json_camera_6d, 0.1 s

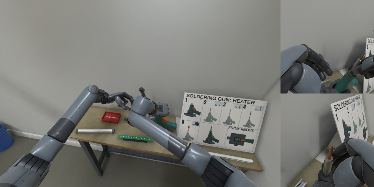R 107 103 726, -2 38 92, 100 -3 4, 24, tips 17 27 123, 25 68 125, 6 68 124, -13 40 66. L -54 70 703, 75 66 5, -45 57 -69, 27, tips 17 -25 123, 25 -68 125, 6 -68 124, -13 -41 67. Base. Camera 708, 0 -78 -63
{"right": {"position": [0.107, 0.103, 0.726], "rotation": [-0.043, -0.923, 0.381, 0.999, -0.031, 0.038], "gripper": 0.024, "thumb": [0.017, 0.027, 0.123], "index": [0.025, 0.068, 0.125], "middle": [0.006, 0.068, 0.124], "ring": [-0.013, 0.040, 0.066]}, "left": {"position": [-0.054, 0.070, 0.703], "rotation": [0.482, -0.493, -0.725, -0.448, 0.572, -0.687], "gripper": 0.027, "thumb": [0.017, -0.025, 0.123], "index": [0.025, -0.068, 0.125], "middle": [0.006, -0.068, 0.124], "ring": [-0.013, -0.041, 0.067]}, "base": [0.000, 0.000, 0.000]}

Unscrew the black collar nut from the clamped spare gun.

{"right": {"position": [0.108, 0.103, 0.726], "rotation": [-0.277, -0.896, 0.347, 0.949, -0.199, 0.244], "gripper": 0.008, "thumb": [0.018, 0.037, 0.120], "index": [0.024, 0.060, 0.123], "middle": [0.006, 0.063, 0.123], "ring": [-0.013, 0.040, 0.064]}, "left": {"position": [-0.053, 0.070, 0.703], "rotation": [0.482, -0.492, -0.725, -0.448, 0.572, -0.687], "gripper": 0.027, "thumb": [0.017, -0.025, 0.123], "index": [0.025, -0.069, 0.125], "middle": [0.006, -0.069, 0.124], "ring": [-0.013, -0.041, 0.067]}, "base": [0.000, 0.000, 0.001]}
